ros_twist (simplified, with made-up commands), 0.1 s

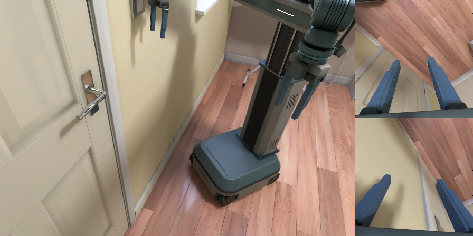R 620 -39 1223, 10 2 -99, -5 100 1, 80. L 507 546 1222, 5 -1 -100, -4 100 -1, 48. Camera 1001 854 1602, -37 -66 -65, -89 45 4

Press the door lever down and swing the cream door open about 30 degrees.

right_twist: {linear: {x: -0.003, y: 0.016, z: 0.029}, angular: {x: 0.03, y: -0.61, z: 0.23}}
right_gripper: {position: 0.080}
left_twist: {linear: {x: 0.163, y: -0.150, z: 0.013}, angular: {x: -0.04, y: -0.38, z: 0.30}}
left_gripper: {position: 0.048}
